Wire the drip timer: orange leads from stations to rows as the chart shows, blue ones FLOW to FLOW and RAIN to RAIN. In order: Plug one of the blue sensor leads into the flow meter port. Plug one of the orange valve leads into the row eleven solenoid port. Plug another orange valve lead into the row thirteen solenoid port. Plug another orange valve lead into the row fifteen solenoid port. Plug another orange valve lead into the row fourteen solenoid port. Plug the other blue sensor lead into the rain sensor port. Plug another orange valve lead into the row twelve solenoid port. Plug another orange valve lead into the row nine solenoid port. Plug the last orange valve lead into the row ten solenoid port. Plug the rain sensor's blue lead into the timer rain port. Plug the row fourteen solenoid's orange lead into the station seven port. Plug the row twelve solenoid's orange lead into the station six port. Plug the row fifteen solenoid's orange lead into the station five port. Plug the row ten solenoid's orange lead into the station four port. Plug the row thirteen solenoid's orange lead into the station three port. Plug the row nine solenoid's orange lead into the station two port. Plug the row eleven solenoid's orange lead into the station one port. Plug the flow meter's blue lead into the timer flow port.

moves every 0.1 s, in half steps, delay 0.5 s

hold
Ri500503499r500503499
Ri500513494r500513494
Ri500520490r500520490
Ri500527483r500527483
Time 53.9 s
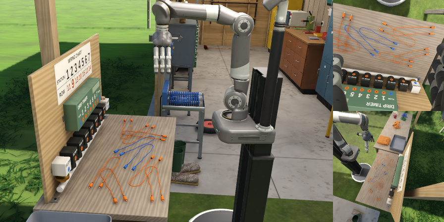C522 R496607664500600500507500400152t500408676i530590678m500590678r470590678e594554666

Ri500521485r500521485
Ri500514489r500514489
Ri500507494r500507494
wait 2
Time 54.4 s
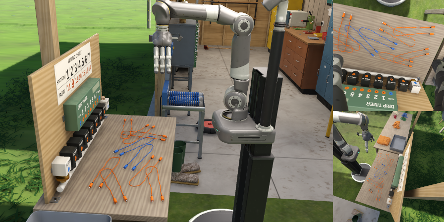C522 R496607664500600500507500400152t500408676i530606671m500590678r470606671e594554666

B500500495
B499500483
B498500466
R500500503 B497500451
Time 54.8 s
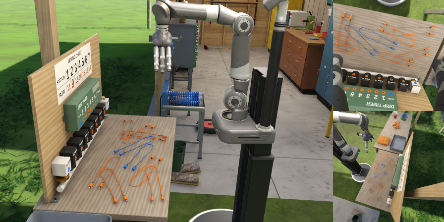C522 R496607664500600500507500400152t500407676i530624657m500590678r470624657e594554666

B496500441
R500500503 B496500434
B496500432
B496500436
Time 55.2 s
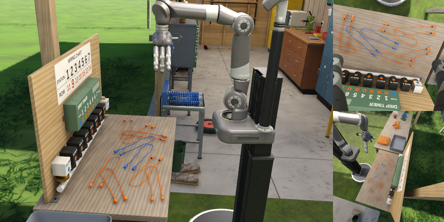C522 R496607668500600500503500400152t500407676i530624657m500590678r470624657e594554667

B496500444
B497500456
B498500471
R498500499 B499500487
